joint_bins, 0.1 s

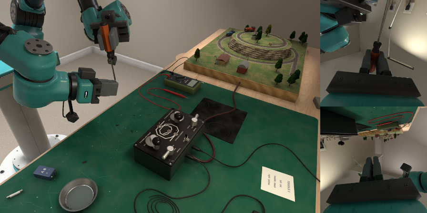R joints 0 55 61 66 48 -112, 837 -100 143, 47 83 -30, -88 47 -9, 4. L joints -16 52 82 -65 -41 27, 831 -94 274, 53 -85 -4, 85 52 10, 17. Camera 1196 -489 465, -37 71 -60, 87 49 4

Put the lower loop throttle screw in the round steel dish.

130 125 131 126 129 126 0 128 128 128 128 128 128 0
